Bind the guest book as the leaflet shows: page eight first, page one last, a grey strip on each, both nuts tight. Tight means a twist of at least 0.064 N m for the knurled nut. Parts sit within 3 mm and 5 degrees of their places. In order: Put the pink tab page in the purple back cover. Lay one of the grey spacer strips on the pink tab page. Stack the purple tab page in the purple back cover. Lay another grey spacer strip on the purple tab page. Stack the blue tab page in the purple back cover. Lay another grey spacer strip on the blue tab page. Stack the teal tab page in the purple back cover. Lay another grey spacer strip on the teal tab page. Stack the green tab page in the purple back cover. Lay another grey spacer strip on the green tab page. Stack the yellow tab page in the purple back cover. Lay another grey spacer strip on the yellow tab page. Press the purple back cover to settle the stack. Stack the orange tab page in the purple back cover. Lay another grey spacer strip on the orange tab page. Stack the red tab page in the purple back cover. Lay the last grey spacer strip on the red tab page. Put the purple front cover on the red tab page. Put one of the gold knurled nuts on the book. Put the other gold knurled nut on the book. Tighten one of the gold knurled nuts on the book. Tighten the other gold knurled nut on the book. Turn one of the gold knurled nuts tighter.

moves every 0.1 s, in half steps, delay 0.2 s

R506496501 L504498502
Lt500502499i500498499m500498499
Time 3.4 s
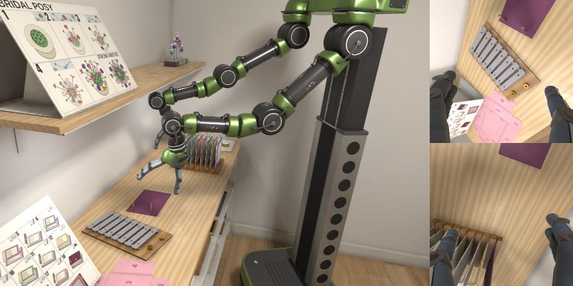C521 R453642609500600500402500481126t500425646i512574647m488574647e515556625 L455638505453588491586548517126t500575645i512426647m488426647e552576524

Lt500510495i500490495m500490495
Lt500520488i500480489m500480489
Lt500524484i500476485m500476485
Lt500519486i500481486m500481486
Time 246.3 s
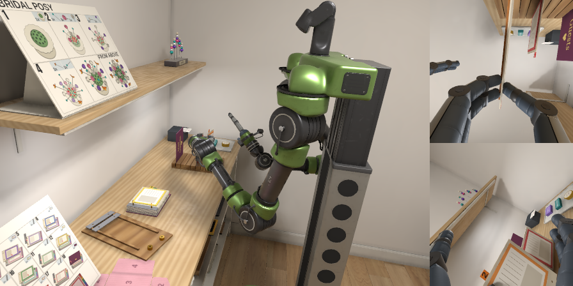C521 R531616615459483590543583535126t500419642i512579643m488579643e647631568 L496627603534519592407496536000t500508645i512492646m488492646e544653482

L491438509471536517500
L496438509472536520500
L497438510472534520500
L499438511472534520500
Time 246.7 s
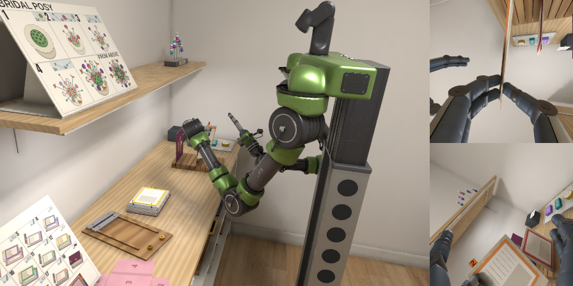C521 R531616615459483590543583535126t500419642i512579643m488579643e647631568 L494617605550537578417495555000t500508645i512492647m488492646e531645495

L500438509473534518500
L500438509473536518500
R498498495500498500500 L503438508472536520500
R477498484500496496500 L503436508472534520500
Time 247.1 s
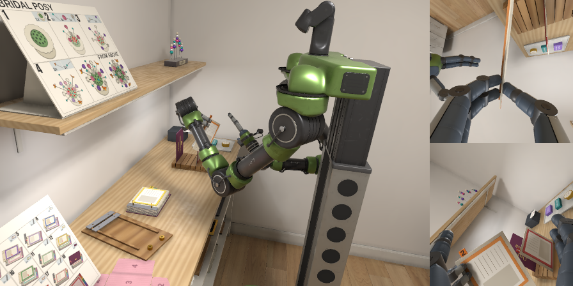C521 R531616615459483590543583535126t500419642i512579643m488579643e647631568 L494608607559555560430497572000t500508645i512492647m488492646e519634508

R448500470502492492500 L504436506472534520500
R418502455502490487500 L504438506472534520500
R399500443501488485500 L504442506473532518500
R390492434500488482500 L504448504477528515500
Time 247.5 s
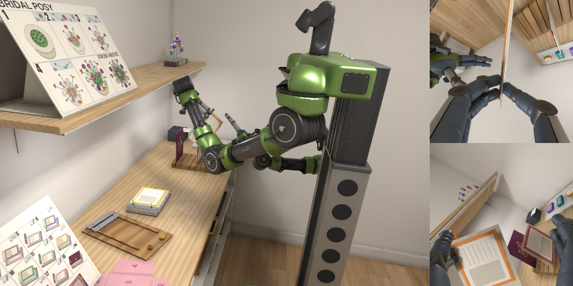C521 R526616613456484589544582536126t500419642i512579643m488579643e645632571 L494598608562569537447503584000t500508645i512492647m488492646e511618521

R393484431499488484500 L504458502483522512500
R410478439500490487500 L504472497489514508500t500476486m500520489
R430476452498492490500
R459482471
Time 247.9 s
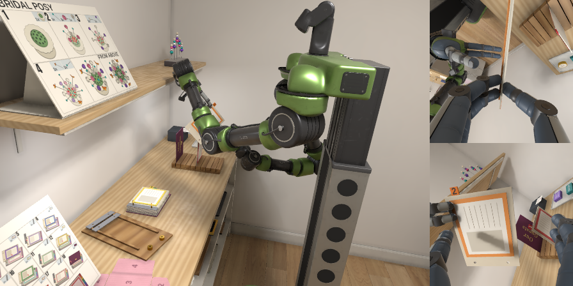C521 R507615603450489586549578539126t500419642i512579643m488579643e630643581 L494590609560578517460510591000t500508645i512492647m488492646e508602530

hold
hold
hold
hold
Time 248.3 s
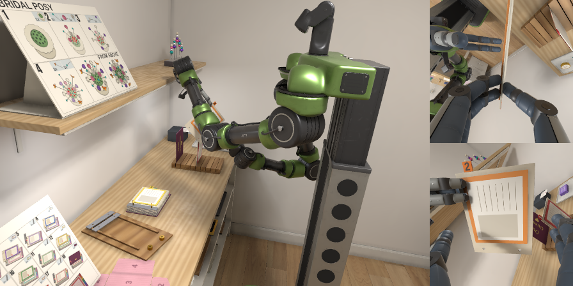C521 R500613598447491585551576540126t500419642i512579643m488579643e620648581 L495589608559579515462511592000t500508645i512492647m488492646e508599531

hold
R496494500495504497500
R489488504489510495500
R483484507484516492500
R479484510483516489500
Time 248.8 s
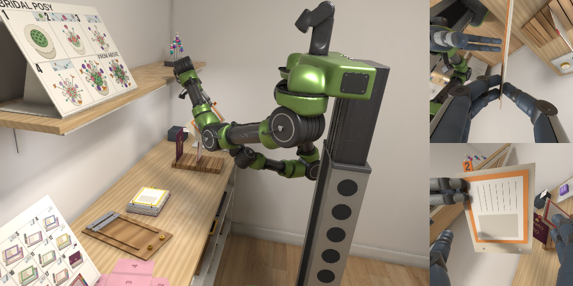C521 R500613598448492585551576539126t500419642i512579643m488579643e619648581 L495589609559579515462511592000t500508645i512492647m488492646e508599531

R477488520487512491500
R478492531
R480498539
R484500537
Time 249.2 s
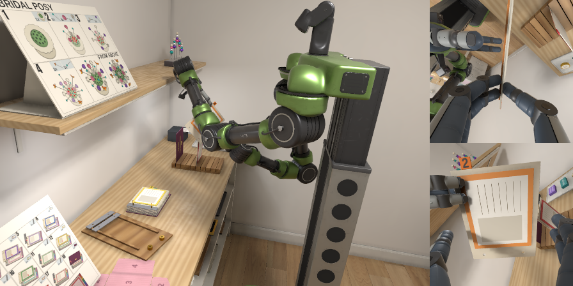C521 R496611600455502589558577528126t500419642i512579643m488579643e610652579 L494589609559579515462511592000t500508645i512492647m488492646e508599531

R488500523499500502500
R495498511
hold
R501498498500500500500
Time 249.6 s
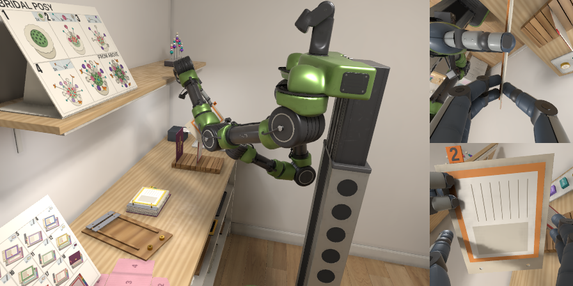C521 R493611607456504590559576526126t500419642i512579643m488579643e608653575 L495589609559579515462511592000t500508645i512492647m488492646e508599531

Lt500476487
hold
Rt500504502i500499501m500496502
Rt500511503i500491503m500489503
Rt500511503m500489503
Rt500508502i500492503
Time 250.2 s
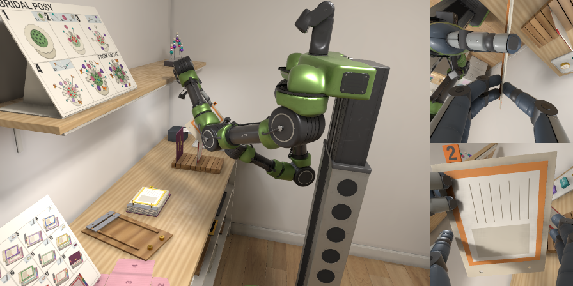C521 R493611607456504590559577526126t500420642i512579643m488579644e607653574 L495589609559579515462511592000t500508645i512492647m488492646e508599531

Rt500504502m500496502
Rt500508503i500494502m500494502
Rt500510504i500493503m500492503
Ri500493502
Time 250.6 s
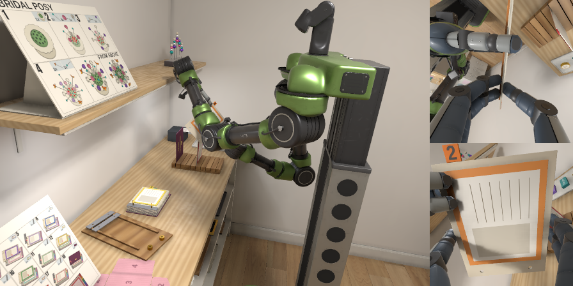C521 R493611607456504590559577526126t500426644i512572646m488572646e607653574 L495589609559579515462511592000t500508645i512492647m488492646e508599531

hold
Rt500509503
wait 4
R502498496
hold
hold
R500496496 L500496496t500488494i500511495m500511495
R498494495 L496492496t500501500i500501500m500501500
L483474489t500501500i500499500m500499500
L472460484t500502500i500497500m500497500
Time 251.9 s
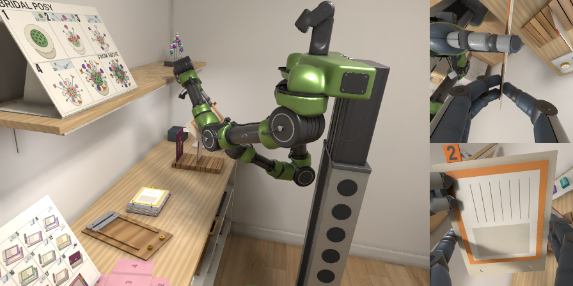C521 R493610607456504590559577526126t500427645i512572646m488572646e607653574 L495589609559579515462511592000t500508645i512492647m488492646e508599531

L474462485t500502499i500496499m500496499
Lt500507500i500491500m500492500
Lt500516500i500484500m500484500
Lt500523501i500478501m500477501
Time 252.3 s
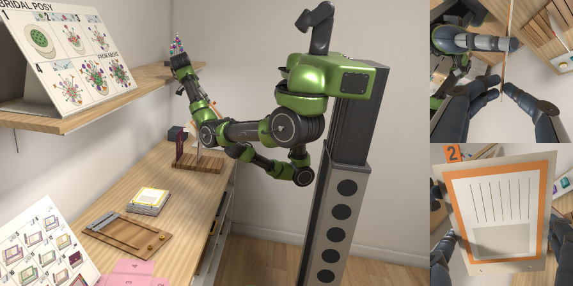C521 R492610607456504590559577526126t500427645i512572646m488572646e607653574 L491584607559579515462511592004t500511645i512490647m488490646e505595531

Lt500527500i500474500m500473500
Lt500527500i500472500m500472500
Lt500527500i500472500m500472500
Lt500527500i500472499m500472500
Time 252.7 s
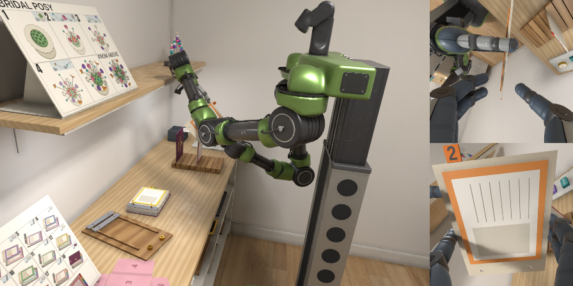C521 R492610607456504590559577526126t500427645i512572646m488572646e607653574 L490584607559579515462511592048t500533646i512469647m488468647e504595531

L504498496t500525499i500476499m500472498
Lt500518498i500480497m500480497
Lt500512497
Li500494498
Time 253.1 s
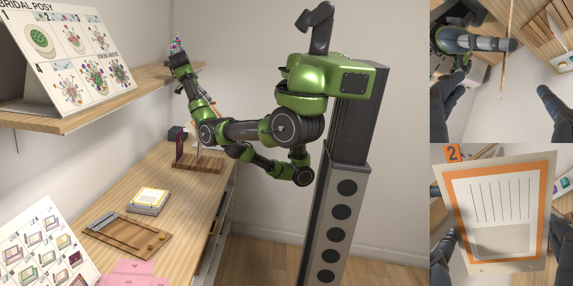C521 R492610607456504590559577526126t500427645i512572646m488572646e607653574 L490584607559579515462511592116t500567646i512435647m488433647e504595531

hold
hold
R487516489491498496500 L484494470500492504500
R472534479480498490500 L465492440502484510500
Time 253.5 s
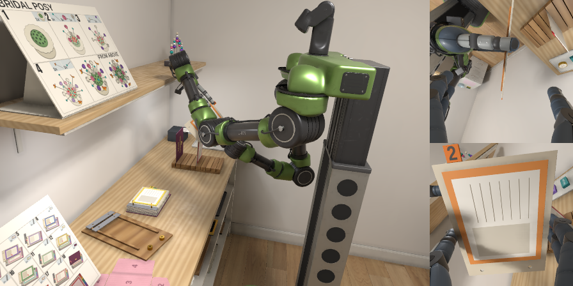C521 R492610607456504590559577526126t500427645i512572646m488572646e607653574 L491584607559579515462511592126t500579643i512423645m488423644e505595531

R455554469470496485500 L445496408502474514500
R445564462462494481500 L439506389502470519500
R443568458459492480500 L439514380502466519500
R443568458459494480500 L442520379501464521500
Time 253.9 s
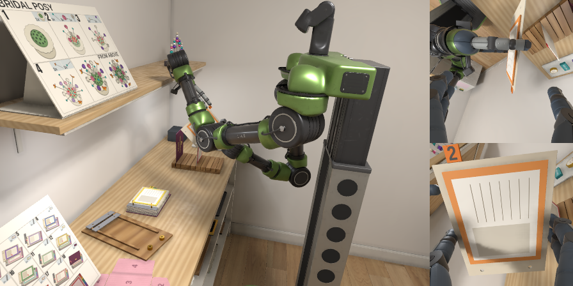C521 R487616604455517588563576518126t500427645i512572646m488572646e602654574 L484583597553582522452508587126t500579643i512423645m488423644e502599528

R443566458459494480500 L443524380501464521500
R442566460458494477500 L443526380501464521500
R442564460458492477500 L442530382501464521500
R442564460458492477500 L442534384502464519500
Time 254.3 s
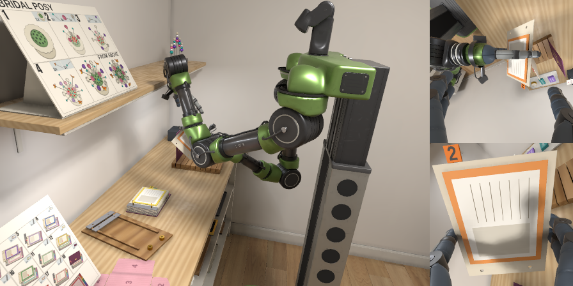C521 R477629597456542579571570502126t500427645i512572646m488572646e591656572 L473587577537587532434500575126t500579643i512423645m488423644e499610517

R444562459458494477500 L440542387500464518500
R444562459458494477500 L439550394499466515500
R444560456460494478500 L437564402498468513500
R444560455461492476500 L438576413496472507500
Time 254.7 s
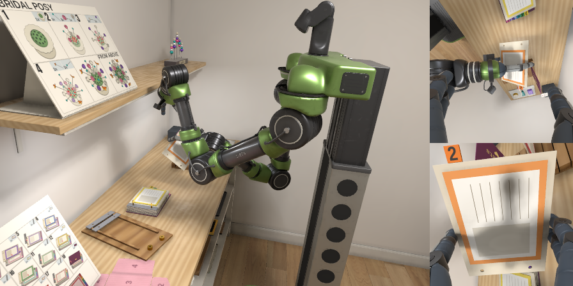C521 R467641590461566564580559489126t500427645i512572646m488572646e579656569 L462593558519590540420491560126t500579643i512423645m488423644e499620505

R446558451461492476500i500495502m500491503 L443590427495474502500
R447558449460492473500 L448602438494476499500
R447556449460492473500 L453612450493478496500
R450554448462492472500 L458618459493480496500
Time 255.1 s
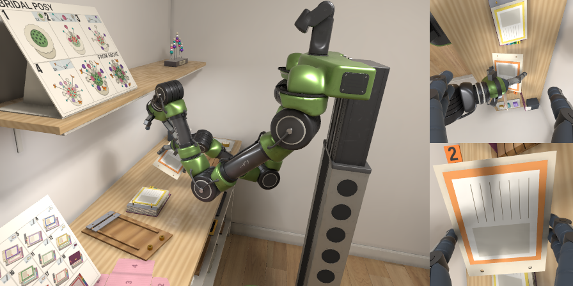C521 R458652582469584545588543481126t500427645i512572646m488572646e566655567 L452606544509591540412489546126t500579643i512423645m488423644e502630494

R450552448462492472500 L461622465494482495500
R451552446462490472500 L463624471494482495500
R452550449461490474500 L466626474494482495500
R454548448463490475500 L466626479494480495500
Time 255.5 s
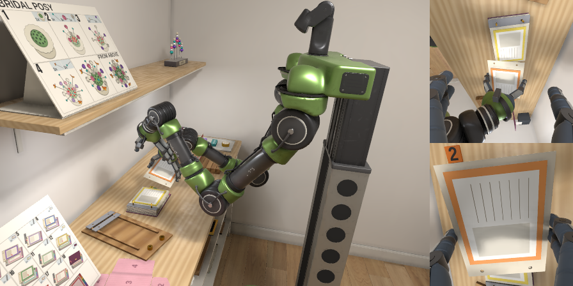C521 R449662573483595524595523477126t500427645i512572646m488572646e553652566 L444627537507592538407493535126t500579643i512423645m488423644e509638486

R461542456469494478500 L468624480494482495500
R470532465475494483500 L469620482494482495500
R483518480485496490500 L474602485495486497500
R494508490 L481582488496488498500
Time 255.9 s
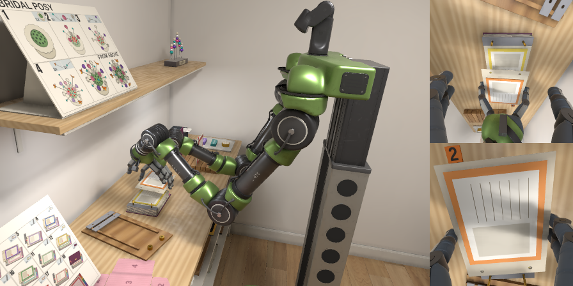C521 R441670564497600504598504479126t500427645i512572646m488572646e542647566 L438648533507593535403498525126t500579643i512423645m488423644e516644481

L488548492
L496522494498496499500
L501504498
hold
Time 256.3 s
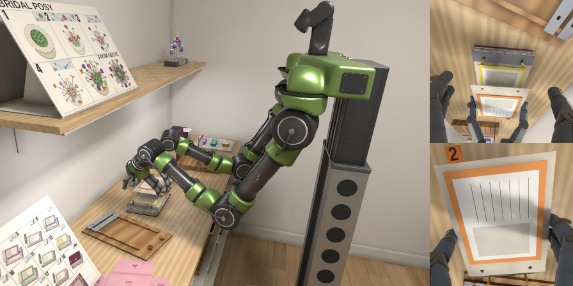C521 R440672562500600499598500481126t500427645i512572646m488572646e538645566 L434662531507594534402500519126t500579643i512423645m488423644e520646479

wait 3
R502498501 L502498501
R503498504 L501498503
hold
hold
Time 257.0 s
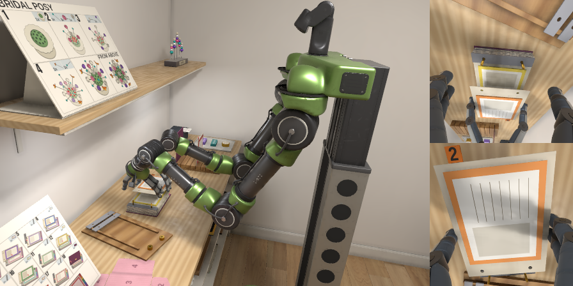C521 R440672562500600499598500481126t500427645i512572646m488572646e539646566 L434662531507594533402500519126t500579643i512423645m488423644e520646479

hold
hold
L491500491498488499500
L480504481496478496500
L468506471494466495500
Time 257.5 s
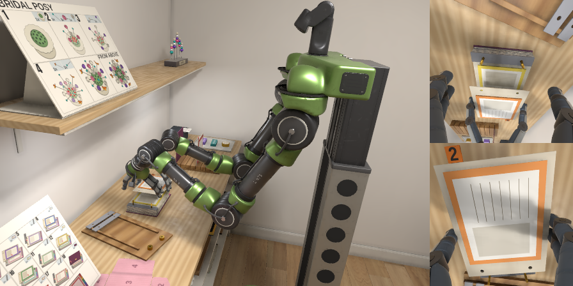C521 R440672563500600499598500481126t500427645i512572646m488572646e539646567 L434662531507594533402500519126t500579643i512423645m488423644e520646479

L461508465493458492500
L456510463490454493500
L456510463490452493500
L456510463490454493500
